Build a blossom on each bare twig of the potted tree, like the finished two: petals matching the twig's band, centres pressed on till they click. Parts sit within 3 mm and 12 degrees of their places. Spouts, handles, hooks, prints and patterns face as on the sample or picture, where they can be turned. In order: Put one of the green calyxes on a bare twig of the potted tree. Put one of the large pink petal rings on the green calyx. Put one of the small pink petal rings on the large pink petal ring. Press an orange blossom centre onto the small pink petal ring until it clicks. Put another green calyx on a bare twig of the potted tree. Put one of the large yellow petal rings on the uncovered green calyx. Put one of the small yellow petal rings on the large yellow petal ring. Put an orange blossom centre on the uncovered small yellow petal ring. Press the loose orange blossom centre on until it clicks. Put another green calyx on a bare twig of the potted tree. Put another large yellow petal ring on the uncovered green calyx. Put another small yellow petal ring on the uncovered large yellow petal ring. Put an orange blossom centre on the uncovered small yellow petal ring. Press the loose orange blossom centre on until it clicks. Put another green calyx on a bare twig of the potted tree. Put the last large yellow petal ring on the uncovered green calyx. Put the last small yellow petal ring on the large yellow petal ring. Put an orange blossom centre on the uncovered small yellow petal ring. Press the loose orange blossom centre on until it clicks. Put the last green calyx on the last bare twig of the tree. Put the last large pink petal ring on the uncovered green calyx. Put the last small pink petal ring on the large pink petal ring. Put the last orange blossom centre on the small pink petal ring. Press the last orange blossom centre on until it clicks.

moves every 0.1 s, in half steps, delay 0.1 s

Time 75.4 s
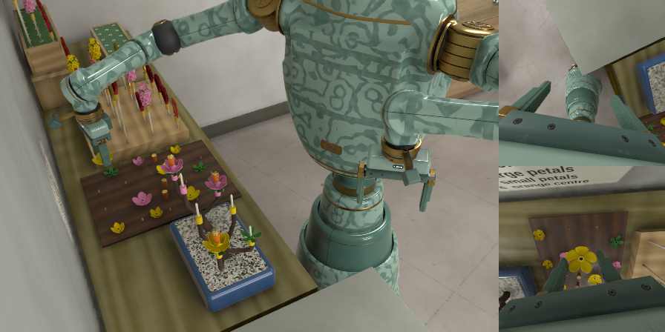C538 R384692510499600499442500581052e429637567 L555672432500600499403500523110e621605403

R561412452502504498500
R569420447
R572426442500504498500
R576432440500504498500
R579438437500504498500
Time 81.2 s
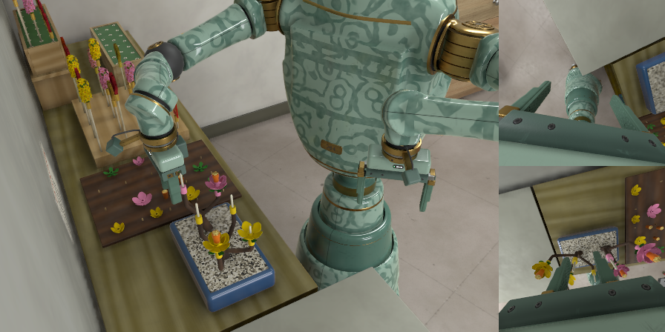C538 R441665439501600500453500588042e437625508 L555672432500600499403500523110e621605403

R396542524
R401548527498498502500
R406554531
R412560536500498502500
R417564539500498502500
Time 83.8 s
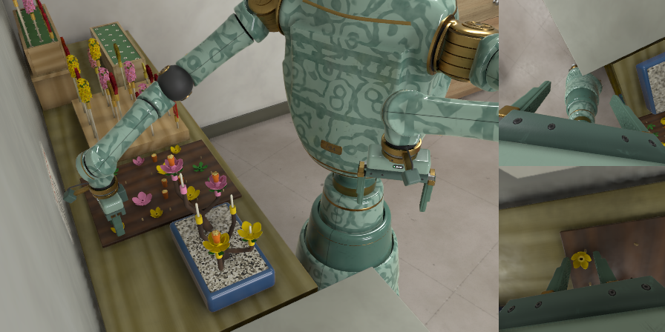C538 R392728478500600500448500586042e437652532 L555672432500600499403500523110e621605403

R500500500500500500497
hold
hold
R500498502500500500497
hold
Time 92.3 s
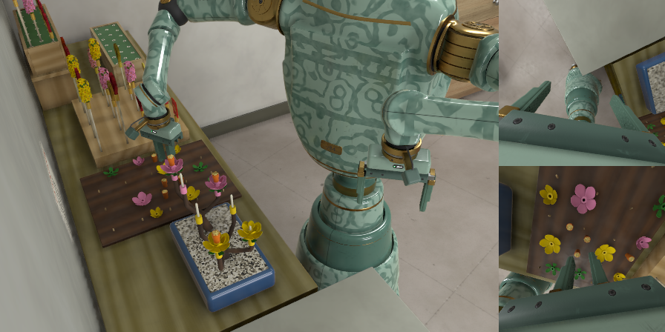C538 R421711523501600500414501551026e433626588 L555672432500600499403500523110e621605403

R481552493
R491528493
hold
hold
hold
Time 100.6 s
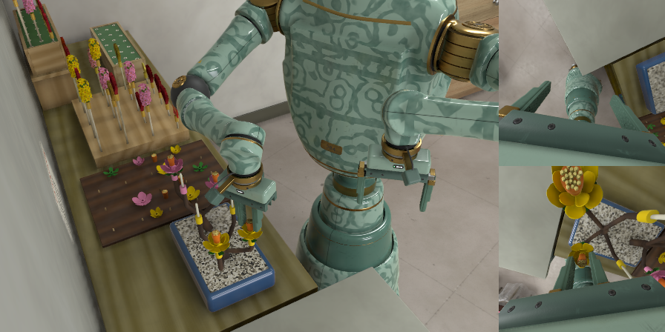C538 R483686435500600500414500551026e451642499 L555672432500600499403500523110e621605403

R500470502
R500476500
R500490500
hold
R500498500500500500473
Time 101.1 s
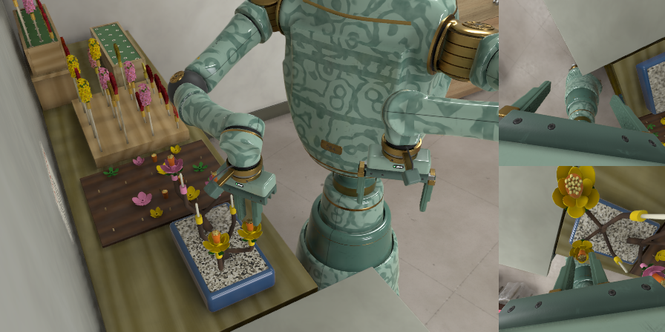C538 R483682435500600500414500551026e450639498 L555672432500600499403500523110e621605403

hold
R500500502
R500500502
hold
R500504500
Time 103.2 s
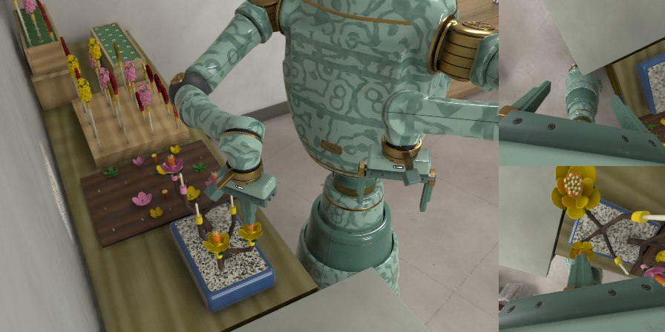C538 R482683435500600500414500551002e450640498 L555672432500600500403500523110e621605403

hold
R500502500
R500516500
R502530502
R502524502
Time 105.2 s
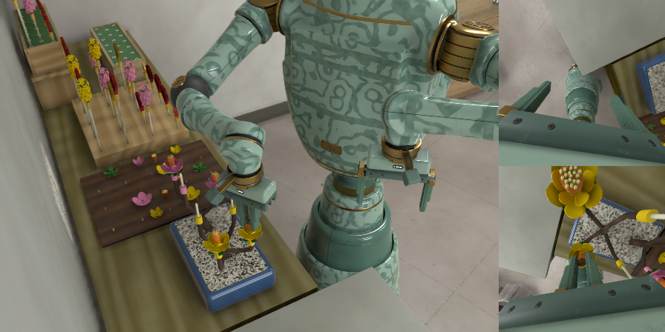C538 R483686435500600500414500552027e451642499 L555672432500600499403500523110e621605403

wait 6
R500500502
hold
R500500502
hold
hold
R499474504500500500526
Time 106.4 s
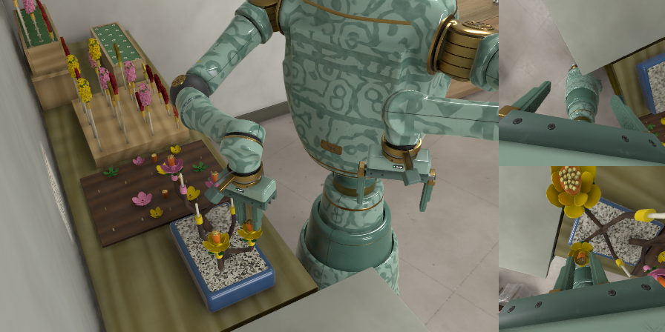C538 R483686435500600500414500552026e451642499 L555672432500600499403500523110e621605403

R496448513500502500500
R484436541500508500500
R471446571500510500500e443462547
R462462593502512500500e436474571
R459478603502512500500e438482584
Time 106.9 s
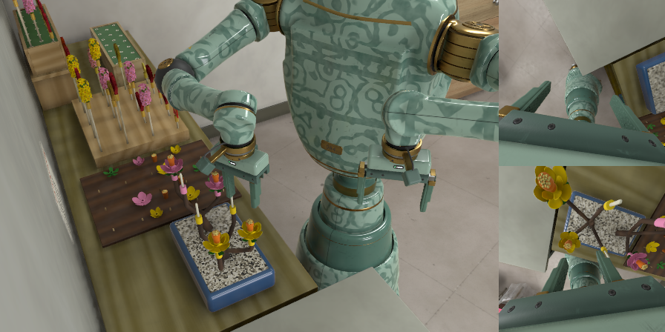C538 R479674445500600499417500556052e443634504 L555672432500600500403500523110e621605403

R460492607502512500500e444488594
R460500607502512500500e450494599
R460508605502512500500e459498603
R460514605502512500500e466502610
R460520605502512500500e476504617
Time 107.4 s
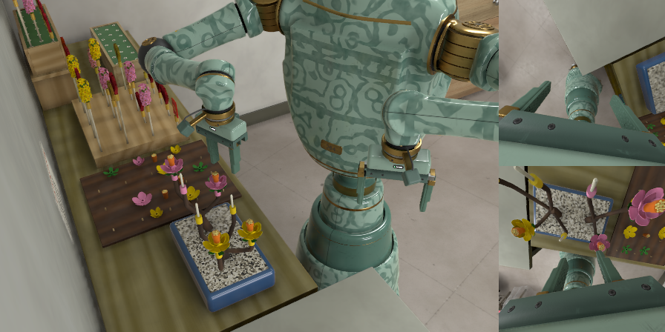C538 R468673472500600499424500565052e429632528 L555672432500600500403500523110e621605403

R460524605502512500500e486504621
R459528603502512500500
R461534601502512500500
R463540599502512500500
R462544597500512500500
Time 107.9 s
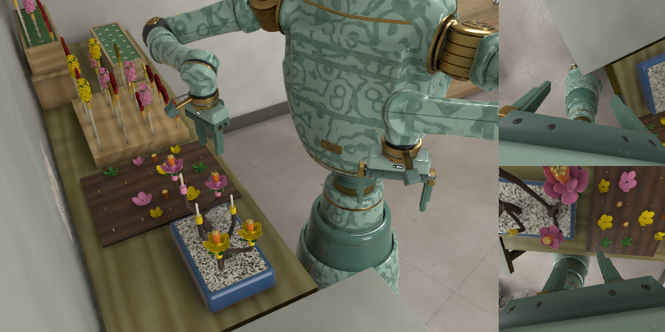C538 R458680498500600500431500572052e426632560 L555672432500600500403500523110e621605403

R464548595500512500500
R466554592500512500500
R467562586502512500500
R468566580502512500500
R471574575500512500500
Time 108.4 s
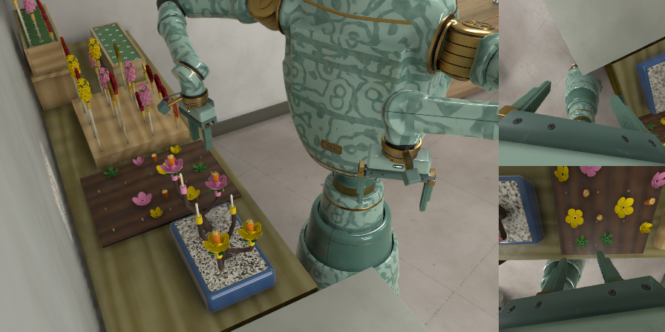C538 R448695522500600500439500579052e433622588 L555672432500600499403500523110e621605403

R474580569500512500500
R479582558500512500500
R483580545500510500500
R490568530500508500500
R495550519500506500500
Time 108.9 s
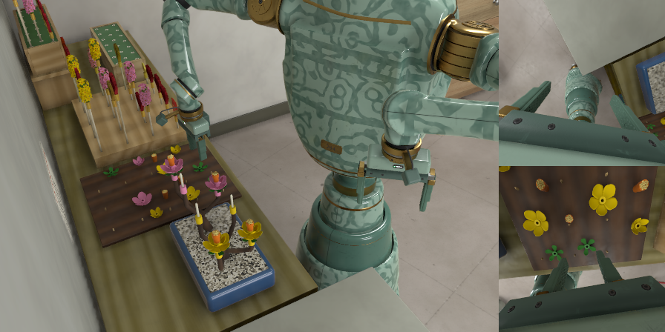C538 R442716537500600500447500585052e436617595 L555672432500600499403500523110e621605403

R498526510
hold
R500500500
hold
R500504498
R500520500
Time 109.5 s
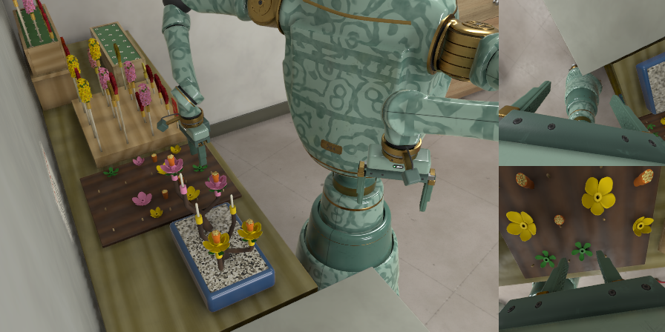C538 R442721539500600500449500586052e436620594 L555672432500600499403500523110e621605403

R500540502
R500544502
R502538500
R500522500
hold
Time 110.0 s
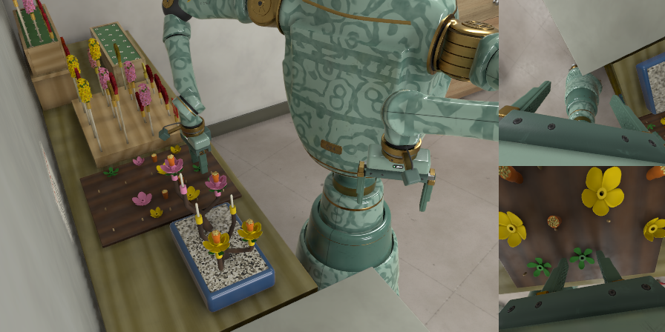C538 R442729539501600500449500586052e436626592 L555672432500600499403500523110e621605403

hold
R500498500498500502497
hold
R502500502500500500497
hold
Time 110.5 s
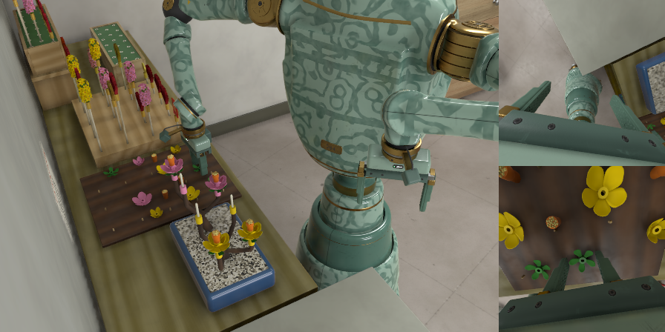C538 R441730539500600500449500586049e436626592 L555672432500600499403500523110e621605403

R500500500500500500497
R500498500
R500498500500500500497
hold
hold
hold
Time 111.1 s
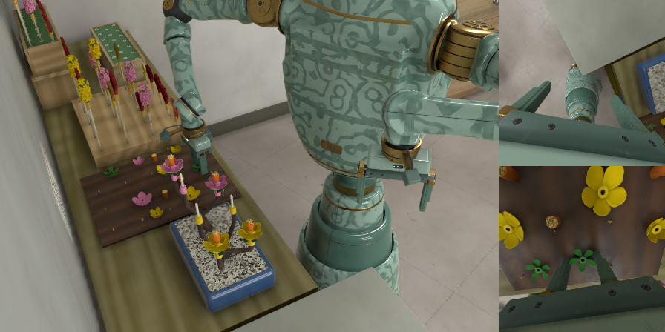C538 R442730539500600500448500586043e436626592 L555672432500600499403500523110e621605403

R500472500
R502440498500502500500
R504412485
R508400470500502500500
R515398455
R519404442
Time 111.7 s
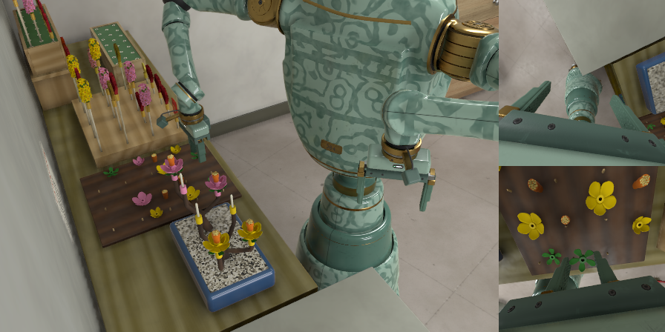C538 R442714536500600500450500586043e436617595 L555672432500600499403500523110e621605403

R522410430502502500500
R524416419
R527422413500502500500
R529428411e469554420
R530434406500502500500e466548400
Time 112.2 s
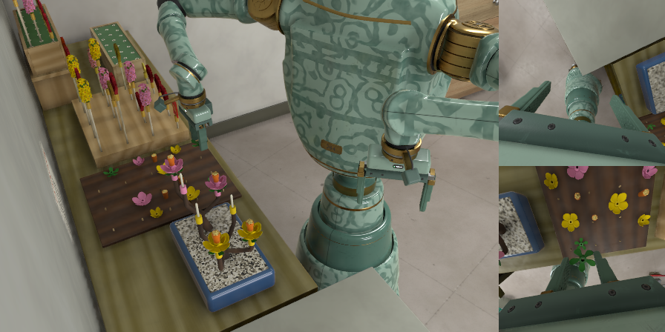C538 R448692518500600500451500587043e432623587 L555672432500600499403500523110e621605403

R532440404
R533446402500502500500
R533448398500502500500
R534456396500502500500
R534464396500502500500
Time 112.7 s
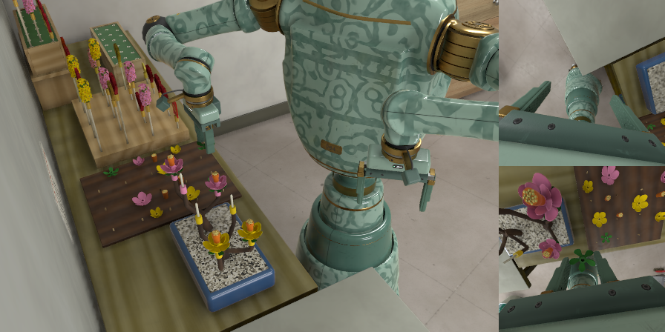C538 R456676493500600500453500588043e425631557 L555672432500600499403501523110e621605403

R536474395
R536482393498502500500e521498385
R535500398e531510396
R531518410498502500500e535520414
R522532434e530528445
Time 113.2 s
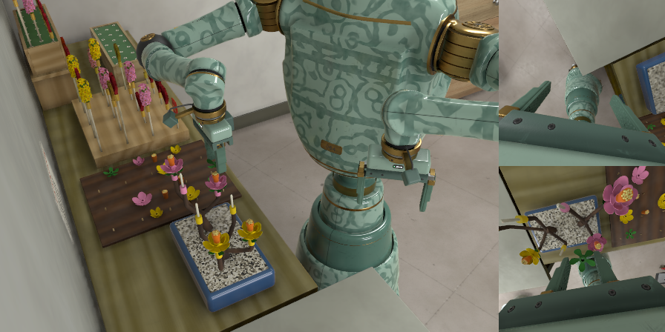C538 R465671466500600501454499589043e429630526 L555672432500600499403501523110e621605403

R514536459498502498500e524532470
R505524481
R501510496
hold
hold
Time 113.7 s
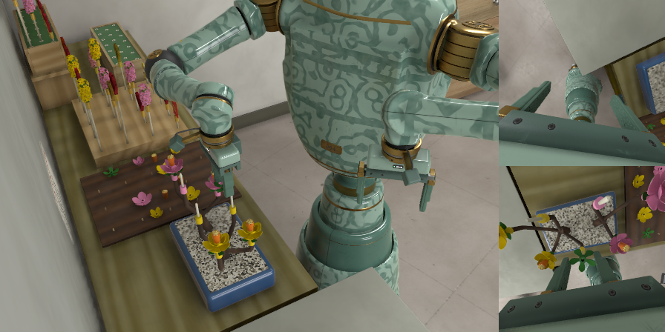C538 R469677455500600500456500590043e434635517 L555672432500600499403500523110e621605403

R510508502
R519516505
R519520505
R513518504
R506514501
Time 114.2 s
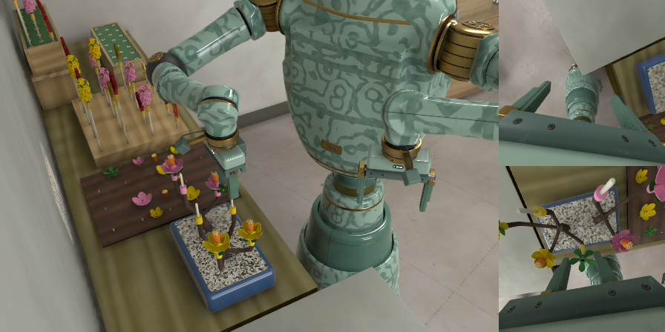C538 R472680456500600500456500590043e435637517 L555672432500600499403500523110e621605403

R502512500
R500512500
R500512502
R500520502
R500528500
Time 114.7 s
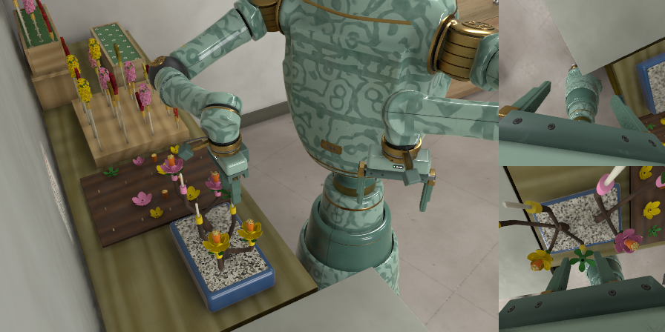C538 R472683456500600500455500590043e436639518 L555672432500600499403500523110e621605403

R500532500e511530506
R500530500
R500526502
R500518502500500500509
R500508502
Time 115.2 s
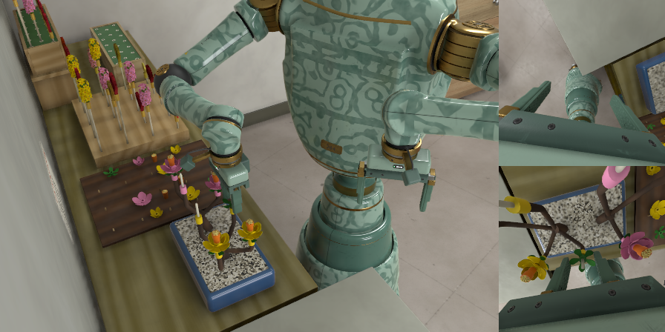C538 R472691456500600500456500590043e438645519 L555672432500600499403500523110e621605403

R500502500
hold
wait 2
R500472502500500500508
R499442504
R492414511500498502500
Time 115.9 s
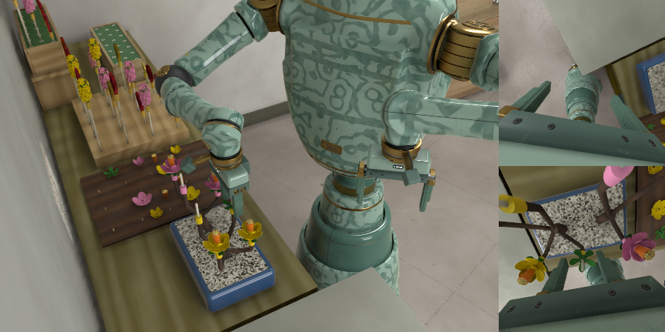C538 R472690456500600500456500590061e438645519 L555672432500600499403500523110e621605403

R482408525500496500500e469434511
R464428552500496500500e463452546
R447460579500496500500e460474583
R437492593502496500500e466492604
R436512595502496500500e475506615
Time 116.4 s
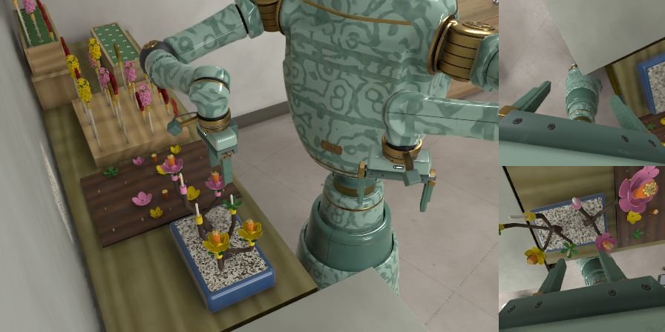C538 R465672466500600499453501588060e429632527 L555672432500600500403500523110e621605403

R437528593502496500500
R439536592500494500500
R439542590
R439546588502496500500
R440550586502496500500
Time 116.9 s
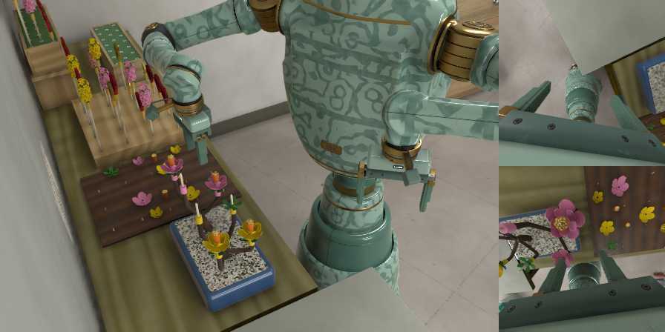C538 R449679490500600499450501586060e426633558 L555672432500600500403500523110e621605403

R444552583500496500500
R444554583500496500500
R444558583500496502500
R446562581500494502500
R447564579
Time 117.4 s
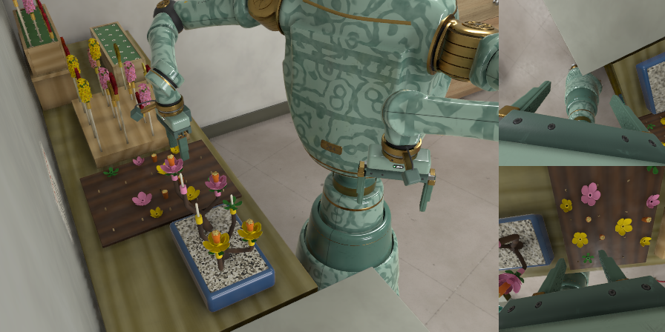C538 R434693512500600500446500584060e431627583 L555672432500600499403500523110e621605403

R449566577500496500500
R450570572500496500500
R453570566500496500500
R460566559500496500500
R471558545498496502500
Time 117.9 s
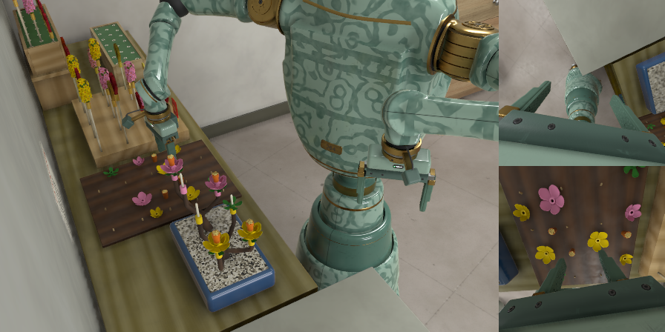C538 R421711531500600500443500582060e435621592 L555672432500600499403500523110e621605403

R482544529
R492524515
hold
R500500500
hold
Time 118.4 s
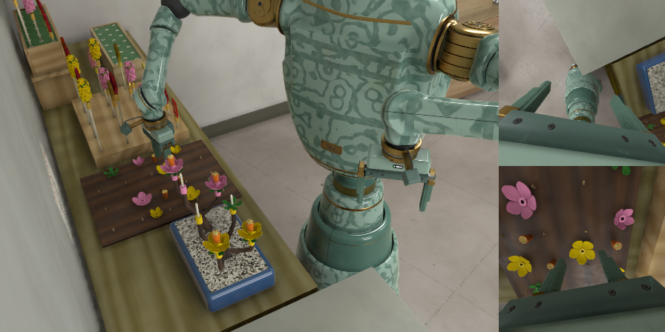C538 R416720538500600500441500581060e435622592 L555672432500600499403500523110e621605403

R500502500
R500518500500498500500
R500534500
R500538500
R500530500
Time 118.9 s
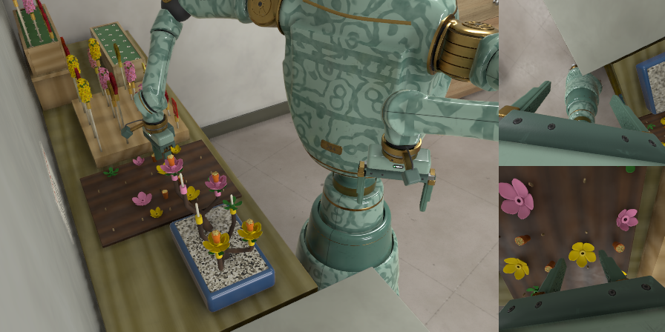C538 R416724538500600500441500580060e435625591 L555672432500600499403500523110e621605403

R500516500500500500500
hold
R500500500
R500500500500500500497
hold
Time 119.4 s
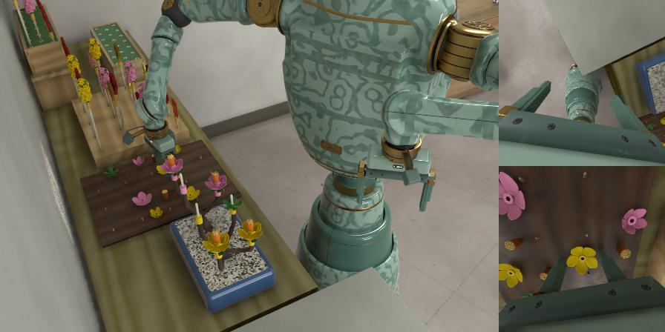C538 R416728538500600500441500580060e435628590 L555672432500600499403500523110e621605403

R502498500500500500497
hold
R500500500500500500497
hold
R500500500500500500497
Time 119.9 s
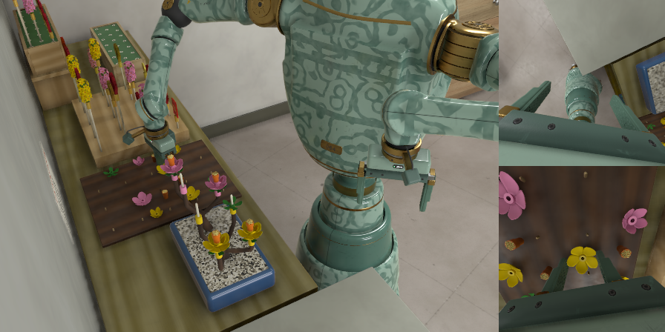C538 R416728538500600500441500580052e435628590 L555672432500600499403500523110e621605403

hold
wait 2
R500472500500498500500
R504444497
R518418483500494500500
R535410466500490500500
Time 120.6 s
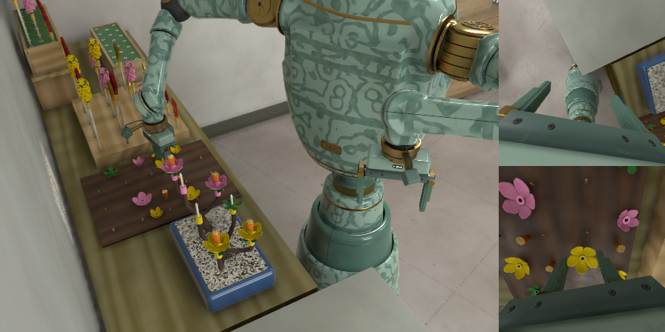C538 R416721537500600500440500580052e435624592 L555672432500600499403500523110e621605403

R547412452500488500500
R554420445500488500500
R559428438500488498500
R565432433502488498500
R566434431502488500500
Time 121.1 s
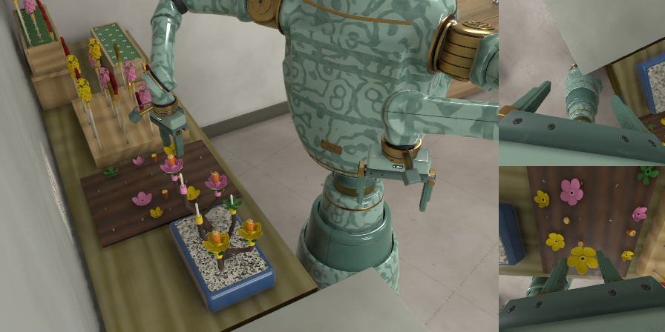C538 R430700524500600500432500573052e435619592 L555672432500600499403500523110e621605403

R566438429500488500500
R565442425500488498500
R565444423500488498500
R565448421500488500500
R564450419500488500500
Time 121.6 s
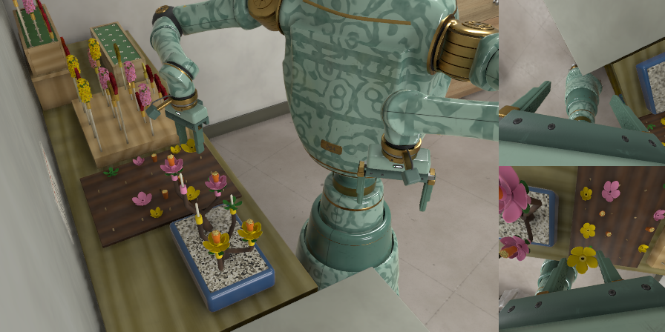C538 R446684505500600500425500566052e430631577 L555672432500600499403500523110e621605403

R564454417500488500500
R562458414500488500500
R559462412500488500500
R557468408500488498500
R552476403500488498500e520496380
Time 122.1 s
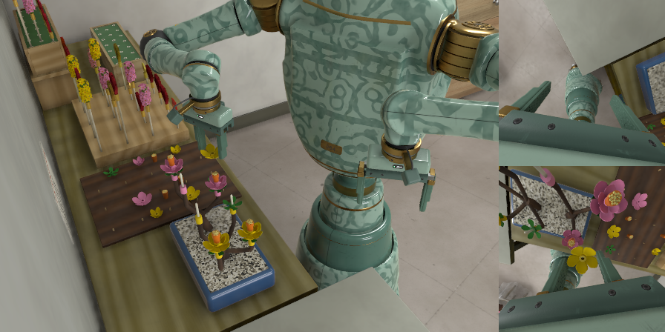C538 R462673482499600500418499557052e426634546 L555672432500600499403501523110e621605403

R545488400500488500500e529504386
R531504402498488500500e536514403
R515518411498490500500e537524427
R501526431498492498500
R493528453498494498500
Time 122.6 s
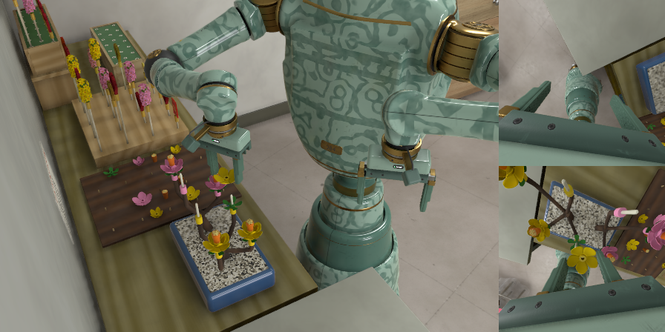C538 R471673458500600501413499549052e434635519 L555672432500600499403500523110e621605403

R490520477
hold
R498502500
hold
R502502502
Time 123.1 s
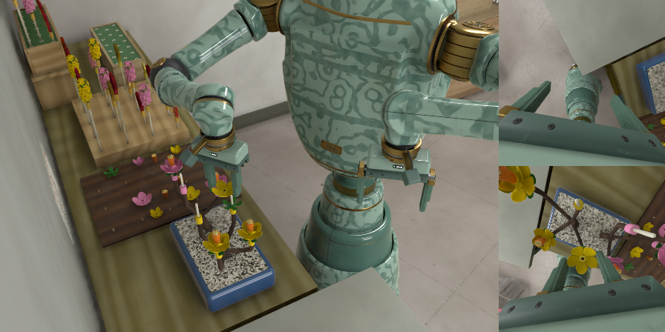C538 R469677453500600500412500547052e437639515 L555672432500600499403500523110e621605403

R510504511
R517508518
R517510518
R510510511
R503510504
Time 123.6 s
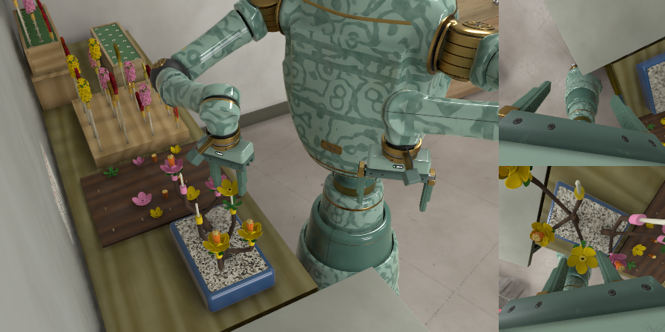C538 R472678456500600500412500547052e437640517 L555672432500600499403500523110e621605403

R500510502
R502510502
R502512502
R502522500e511524504
R500532500e513532506
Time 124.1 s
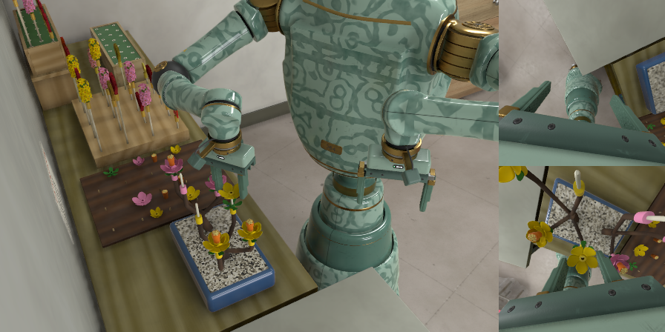C538 R472682456500600500412500547052e437642517 L555672432500600499403500523110e621605403

R500532500
R500524502500500500509
R500510500
hold
hold
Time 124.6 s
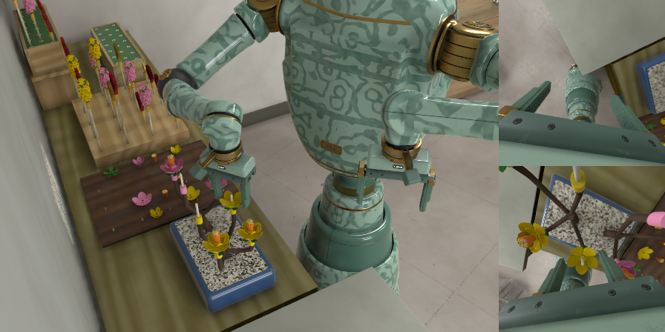C538 R472688456500600500412500547061e440648519 L555672432500600499403500523110e621605403

R500500502
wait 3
R500472500
R495444505
R470424517
R446422533500500500481e460442532
R428426544e460448553
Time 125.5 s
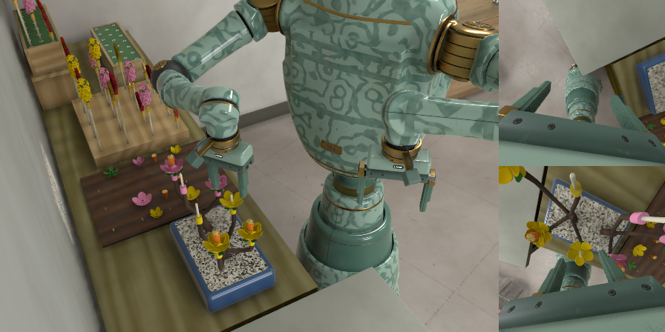C538 R470678458500600500412500547061e435640519 L556672432500600500403500523110e621605403

R421436551e463452562
R413446554e466458570
R412456556e473468573
R408468557e479478576
R404480557e487488575
